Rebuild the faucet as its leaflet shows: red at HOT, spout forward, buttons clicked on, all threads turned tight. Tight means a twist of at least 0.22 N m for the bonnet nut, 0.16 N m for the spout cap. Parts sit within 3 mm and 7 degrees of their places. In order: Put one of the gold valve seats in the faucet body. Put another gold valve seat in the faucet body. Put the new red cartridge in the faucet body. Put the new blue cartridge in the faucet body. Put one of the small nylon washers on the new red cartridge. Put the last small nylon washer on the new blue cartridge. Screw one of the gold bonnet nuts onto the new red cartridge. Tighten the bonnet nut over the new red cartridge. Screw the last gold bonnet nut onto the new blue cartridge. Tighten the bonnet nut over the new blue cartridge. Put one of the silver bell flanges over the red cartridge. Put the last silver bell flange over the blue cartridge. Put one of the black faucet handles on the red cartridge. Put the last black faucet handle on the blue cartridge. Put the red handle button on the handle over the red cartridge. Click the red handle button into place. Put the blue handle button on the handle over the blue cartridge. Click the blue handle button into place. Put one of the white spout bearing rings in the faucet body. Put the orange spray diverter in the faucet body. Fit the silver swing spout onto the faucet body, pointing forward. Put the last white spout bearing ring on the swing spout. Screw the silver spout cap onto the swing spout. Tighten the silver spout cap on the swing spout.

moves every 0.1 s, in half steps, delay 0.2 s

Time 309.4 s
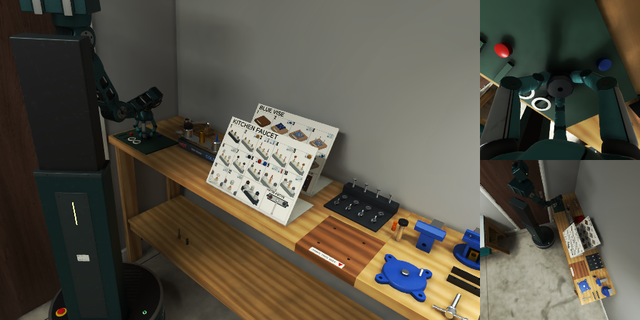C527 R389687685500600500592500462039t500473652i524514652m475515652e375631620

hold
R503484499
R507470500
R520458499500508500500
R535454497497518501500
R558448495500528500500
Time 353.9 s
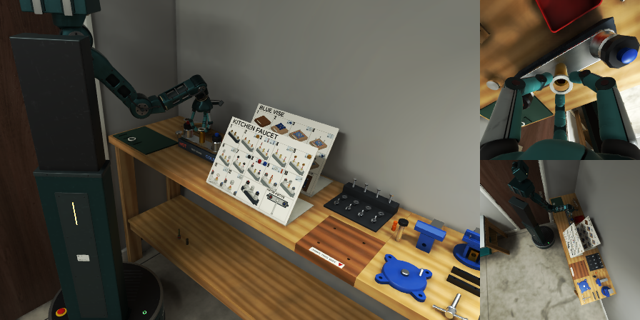C527 R466661655500600500478500402035t500477652i523513652m475515652e405621611

R498514499
R498516499
R500524500
R500534500
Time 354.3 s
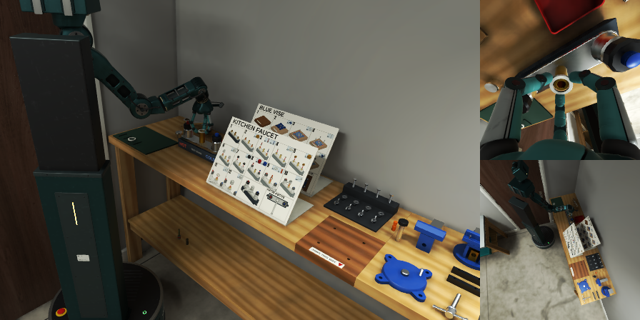C527 R466664655500600500478500402035t500477652i523513652m475515652e404621610

R500542500
R500544500
R500534500
R500522500
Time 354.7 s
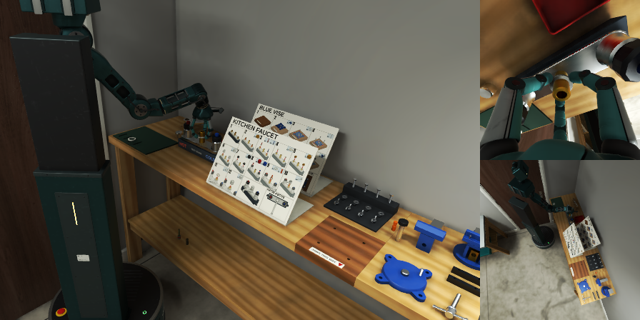C527 R466672655500600500478500402035t500477652i523513652m475515652e403622610

hold
hold
hold
Rt500503499i496498499m504497499
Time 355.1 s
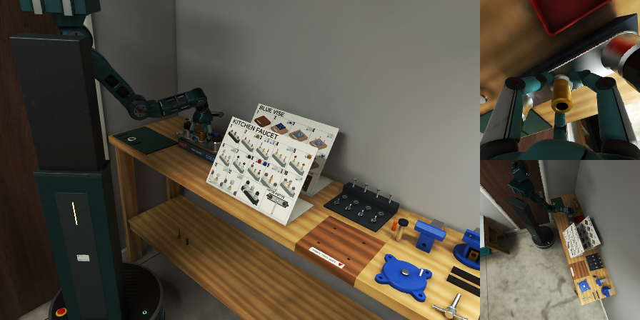C527 R466675655500600500478500402036t500477652i523513652m475515653e403622610

Rt500499500i499500500m501500500
Ri501500500m499500500
Rt500498500i501501500m499501500
Rt500498500i502501500m498501500
Rt500497500i503501500m498501500
Rt500493500i504503500m496502500
Ri503502500m498501500
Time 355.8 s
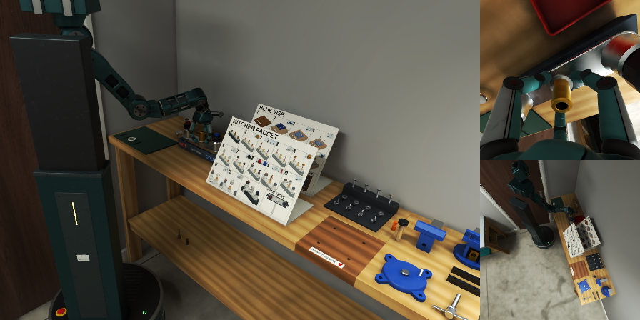C527 R466675655500600500478500402041t500474653i525514652m472516653e403622610

Rm500500499
hold
Rm501499500
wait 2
R498488499
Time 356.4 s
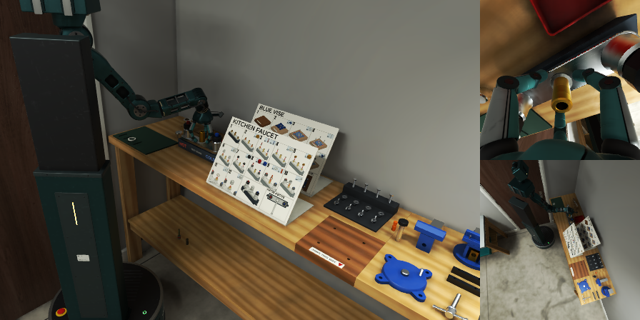C527 R466675655500600500478500402048t500468652i528516652m471516653e403622610

R498472499
R500450500
R500432500t500503500i498499500m503498500
R497426498500502500500t500508500i493496500m508495500
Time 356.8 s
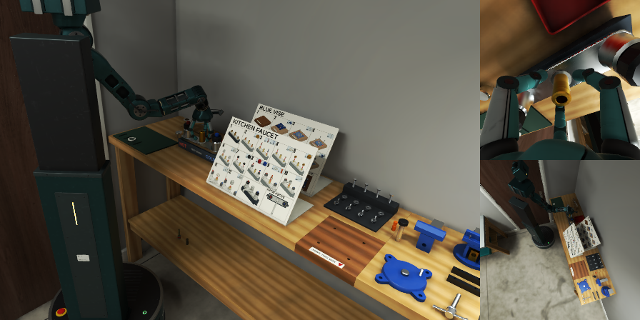C527 R466669655500600500478500402048t500468652i528516652m472516653e403622610

R487430494500506500500t500502499i498499499m503498499
R472432484499512502500t500505498i493496497m507496497
R457432475499520502500t500504500i497498500m503498500
R448432469499526502500t500503501
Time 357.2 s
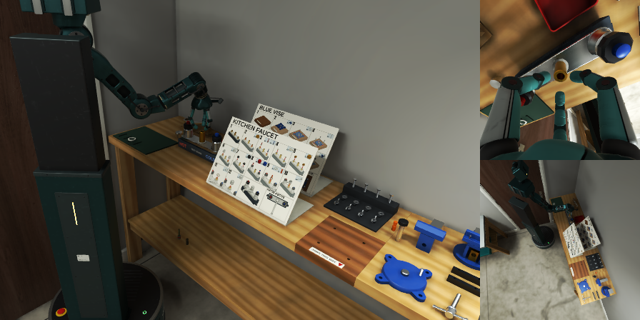C527 R464654654500600500474500403037t500473652i523514651m477513652e404622610

R446430470500526500500t500502501m502499501
R447432471499524502500m501500500
R453438473499524502500t500504499i495497498m505497498
R467454481499518502500t500502500i498499500m501499500
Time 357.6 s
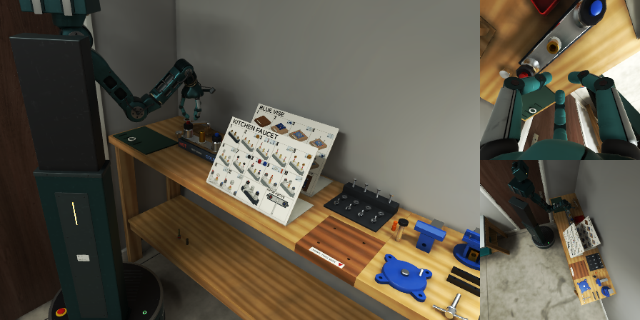C527 R453639647501600500457501410031t500476652i521512652m480511652e400625609

R479470489499512502500t500502499i497498499m503498499
R490486494t500504498i494497498m506497498
R497496498t500499501i500500501m499501501
hold
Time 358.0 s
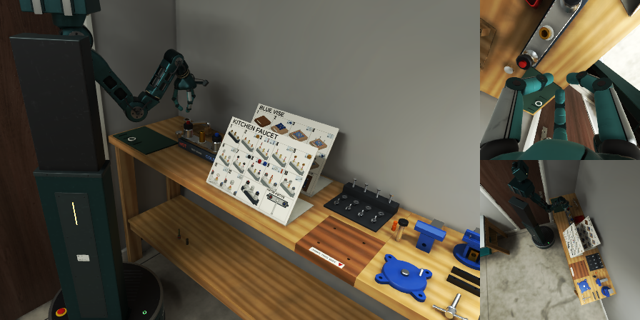C527 R447632644500600500448500414023t500480651i517510651m484509651e400624610

hold
B500500501
B499500506
B497500516
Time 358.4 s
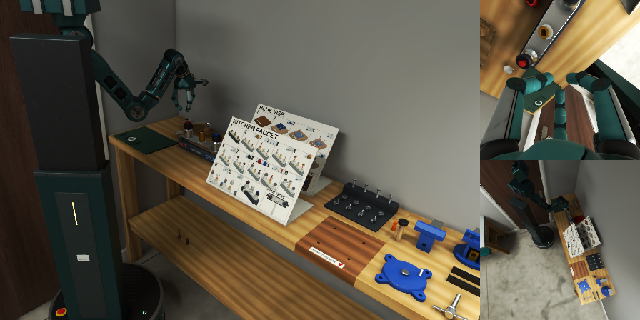C527 R447632644500600500448500414026t500478653i518510653m482511653e400624610

B495500528
B492500540
R497498500 B490500550
B489499559
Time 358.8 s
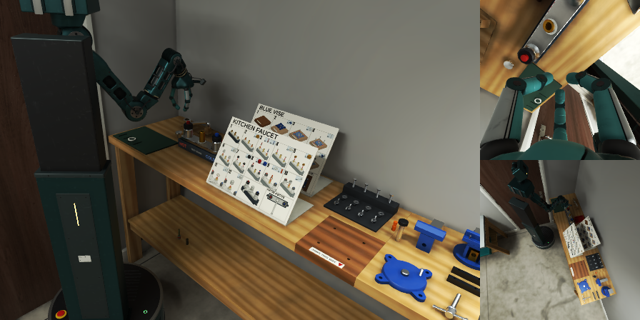C527 R442632649500600500455500411027t500478653i518511653m481511653e397624611

B488499566
B486499572
B485499576
R499500499 B485499580
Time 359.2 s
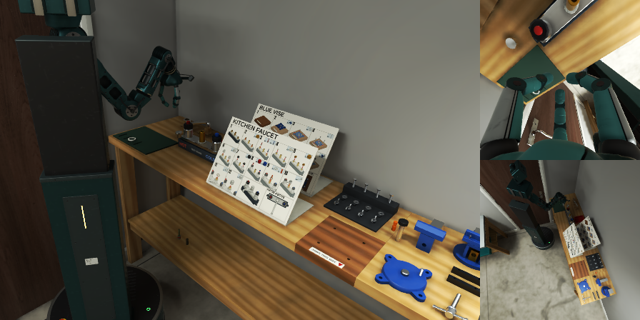C527 R426632658500600500472500404027t500478653i518511653m481511653e389624612

R499500498 B485499581
B484499581
B485499579
B486499574
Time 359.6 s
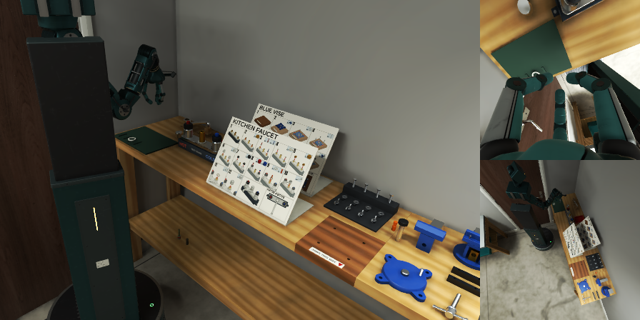C527 R404632664500600500496500400027t500478653i518511653m481511653e379624611

B487499568
B488499561
B490499553
B492499543
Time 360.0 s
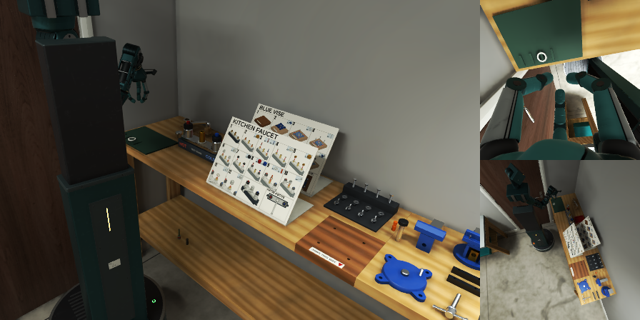C527 R384632666500600500516500401027t500478653i518511653m481511653e371624609

R502500501 B494500531
B496500520
hold
B497500502
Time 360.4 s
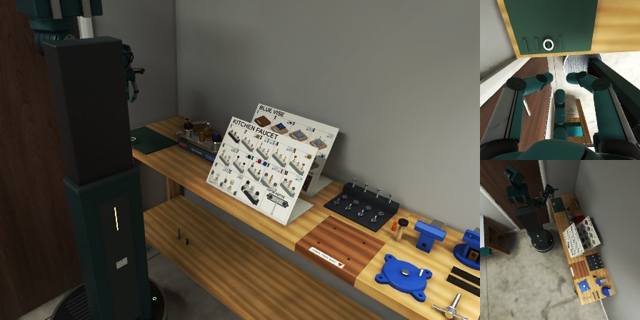C527 R375632665500600500526500403027t500478653i518511653m481511653e367624607

R500500500 B493500499
B488500500
B482500500
B477500500
